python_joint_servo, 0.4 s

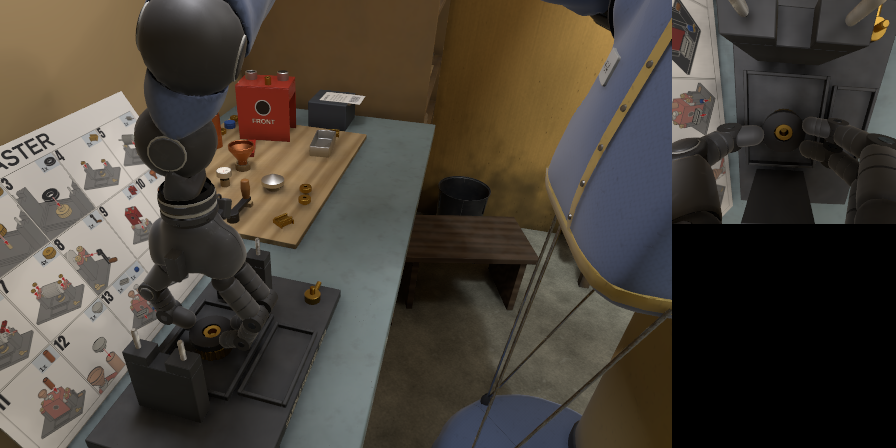R joints 109 -9 -114 93 -63 18 17, 641 279 848, -1 -1 -100, -100 9 1, 43, tips 0 -35 159, 15 30 161, -15 30 160. Torso joints 607. Camera 420 673 1293, 13 -83 -55, -98 -18 3
arm.servo_j([1.909, -0.156, -1.985, 1.618, -1.094, 0.319, 0.299])
arm.gripper.move(0.043)
arm.move_thumb(0.000, -0.035, 0.159)
arm.move_index(0.015, 0.030, 0.161)
arm.move_middle(-0.015, 0.030, 0.160)
torso.move(0.607)

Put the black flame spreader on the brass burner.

arm.servo_j([1.902, -0.157, -1.989, 1.617, -1.092, 0.312, 0.298])
arm.gripper.move(0.028)
arm.move_thumb(0.000, -0.030, 0.157)
arm.move_index(0.015, 0.026, 0.158)
arm.move_middle(-0.015, 0.026, 0.158)
